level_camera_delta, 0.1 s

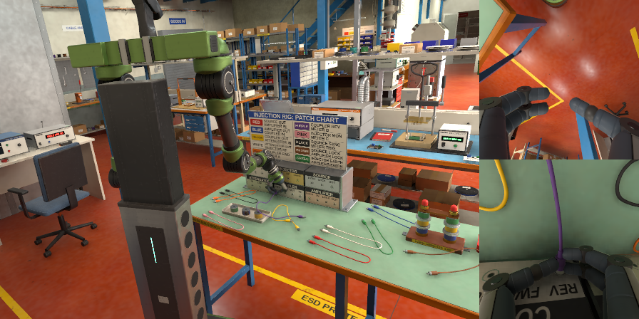R 141 809 1695, 2 97 24, -87 -11 49, 4, tips 0 -9 126, 12 12 130, -12 12 131. L -522 727 1711, -4 96 27, -99 0 -11, 26, tips 0 22 129, 12 -21 131, -12 -21 131. Base. Camera 838, -3 33 94, 100 9 0

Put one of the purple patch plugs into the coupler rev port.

R505496509501500499496t500517487i500483489m500481487 L500500500500500500500t500499500i500500500m500500500 B500500500
